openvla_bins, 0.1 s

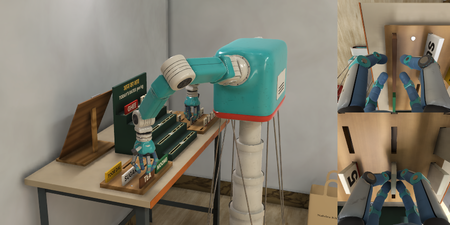R 127 31 2610, 0 96 29, 40 26 -88, 12, tips 0 -13 124, 13 0 124, 0 13 124, -14 0 124. L -94 224 1883, 1 96 29, -92 12 -37, 34, tips 0 23 123, 23 0 123, 0 -24 123, -24 0 123. Base. Camera 1618, -1 -96 -29

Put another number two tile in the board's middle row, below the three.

128 128 128 128 128 128 0 128 133 126 121 128 125 128 122 125 132 128 125 128 128 128 128 128 128 68 128 128 128 128 128 128 128 128 128 128 128 128 128 128 128
